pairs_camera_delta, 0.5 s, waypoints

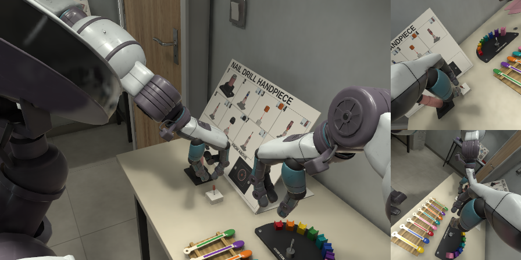R 148 133 628, 0 86 51, -55 -42 72, 17, tips 21 39 153, 34 77 155, 9 77 154. L 38 114 882, 2 86 51, -97 14 -19, 0, tips 22 -44 151, 25 -70 153, 9 -54 91. Camera 628, 1 -86 -51

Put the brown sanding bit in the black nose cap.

R: position x=+0 y=+0 z=+0 grip=+1 thumb thumb_x=+0 thumb_y=+0 thumb_z=+0 index index_x=+0 index_y=+1 index_z=+0 middle middle_x=+0 middle_y=+0 middle_z=+0 | L: position x=+0 y=+7 z=+4 rotation rx=+0.0 ry=+0.1 rz=-0.2 grip=+8 thumb thumb_x=-1 thumb_y=+6 thumb_z=+2 index index_x=-2 index_y=-8 index_z=+2 middle middle_x=-1 middle_y=+0 middle_z=+1
